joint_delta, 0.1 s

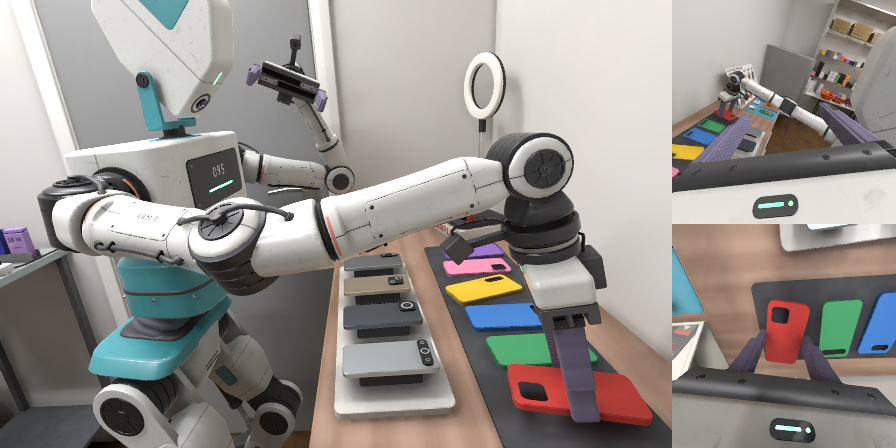R joints 84 22 -57 37 -122 90 -164, 697 -312 46, 24 -2 -97, 11 99 1, 64. L joints 70 21 -3 133 -85 88 49, 308 25 406, 23 -95 -18, -86 -29 43, 128. Torso joints 311. Camera 521 -683 368, -19 93 -30, 98 17 -10

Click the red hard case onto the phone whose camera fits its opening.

R520499506522502555624489
